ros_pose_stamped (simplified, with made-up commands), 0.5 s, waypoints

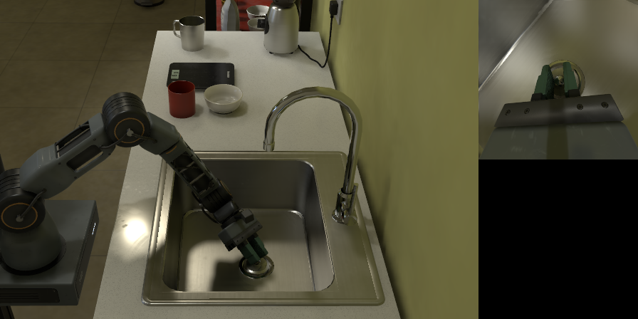R 615 24 779, 58 -58 -57, -71 -71 0, 19. Camera 536 -1035 1884, 2 80 -60, 100 -1 1
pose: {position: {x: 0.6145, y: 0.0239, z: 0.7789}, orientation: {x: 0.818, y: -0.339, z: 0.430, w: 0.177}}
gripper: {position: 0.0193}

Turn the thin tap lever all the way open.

pose: {position: {x: 0.6145, y: 0.0240, z: 0.7762}, orientation: {x: 0.822, y: -0.333, z: 0.428, w: 0.175}}
gripper: {position: 0.0402}
